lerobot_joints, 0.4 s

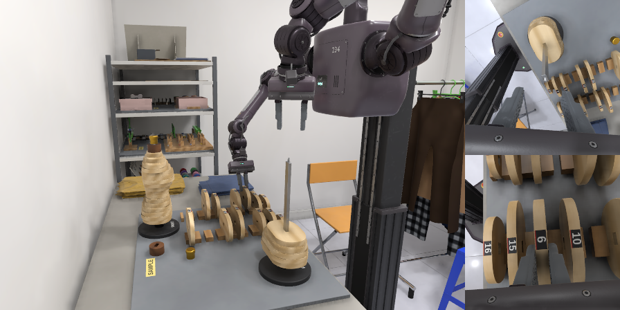R joints 16 79 -63 94 -39 15 9, 302 -346 119, 2 49 -87, 100 -5 -1, 14. L joints -25 136 35 132 -48 39 -132, 349 161 468, -13 -20 -97, 84 -55 0, 49. Torso joints 931. Base. Camera 736 898 580, -28 -93 -23, -96 29 0
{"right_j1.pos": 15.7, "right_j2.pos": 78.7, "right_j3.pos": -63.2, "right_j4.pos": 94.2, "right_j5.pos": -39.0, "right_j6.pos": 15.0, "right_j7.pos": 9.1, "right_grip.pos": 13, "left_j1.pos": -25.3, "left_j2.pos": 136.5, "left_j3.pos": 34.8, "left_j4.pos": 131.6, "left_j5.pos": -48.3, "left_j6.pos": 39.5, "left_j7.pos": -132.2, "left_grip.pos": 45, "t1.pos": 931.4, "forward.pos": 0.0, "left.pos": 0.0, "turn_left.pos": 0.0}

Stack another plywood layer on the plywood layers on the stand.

{"right_j1.pos": 13.3, "right_j2.pos": 91.4, "right_j3.pos": -62.5, "right_j4.pos": 111.4, "right_j5.pos": -29.4, "right_j6.pos": 13.5, "right_j7.pos": 14.0, "right_grip.pos": 0, "left_j1.pos": -25.3, "left_j2.pos": 136.5, "left_j3.pos": 34.9, "left_j4.pos": 131.6, "left_j5.pos": -48.3, "left_j6.pos": 39.5, "left_j7.pos": -132.2, "left_grip.pos": 45, "t1.pos": 931.4, "forward.pos": 0.0, "left.pos": 0.0, "turn_left.pos": 0.0}
